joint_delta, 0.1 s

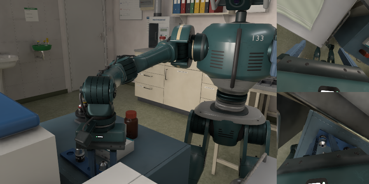R joints 76 28 -67 51 70 -94 -1, 617 -272 27, 1 0 -100, 35 -94 0, 37. L joints 126 27 -105 80 -59 98 -129, 484 133 284, 0 0 -100, 0 -100 0, 110. Torso joints 428. Base. Camera 1029 -10 381, -88 -36 -30, -38 92 0

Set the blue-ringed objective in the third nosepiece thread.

R500500500500500500500483 B500500500
